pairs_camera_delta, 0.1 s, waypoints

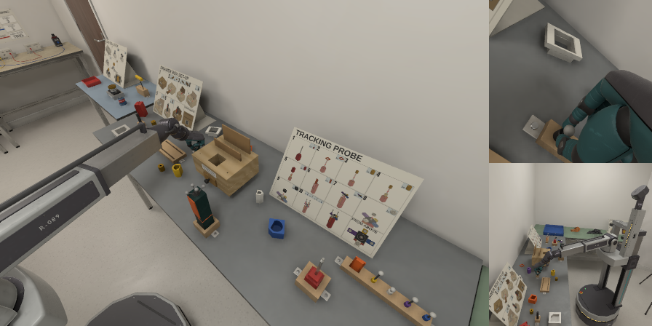R -242 -74 1119, 4 72 70, 69 -52 50, 0, tips 15 39 121, 16 60 122, 7 34 82, -8 30 72, -17 30 64. Base. Camera 756, -6 -71 -70

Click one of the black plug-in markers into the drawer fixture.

position x=+0 y=+0 z=+1 thumb thumb_x=+0 thumb_y=+6 thumb_z=-2 index index_x=+1 index_y=-5 index_z=-1 middle middle_x=+0 middle_y=-1 middle_z=-5 ring ring_x=+0 ring_y=+0 ring_z=-4 little little_x=+1 little_y=+1 little_z=-2 | base forward=+0 left=+0 turn_left=+0.0
